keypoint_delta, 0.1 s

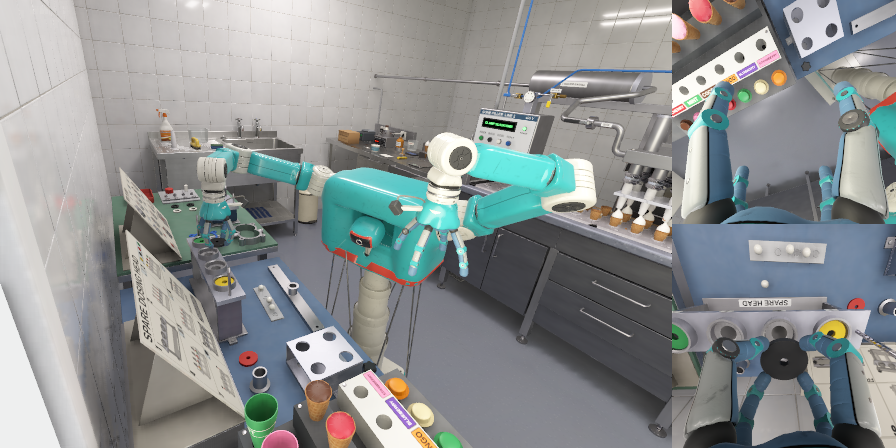R -318 466 901, 0 100 -1, -23 -1 -97, 48, tips 0 -30 123, 31 0 123, 0 31 123, -31 0 122. L 218 318 607, 0 100 0, -78 0 63, 126, tips 0 73 123, 73 0 123, 0 -73 123, -73 0 123. Base. Camera 736, 3 39 92, 100 -8 0

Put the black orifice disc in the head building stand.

R492515504495501485502501514t500505499i492500498m500493498r506500498 L500500500 B500500500
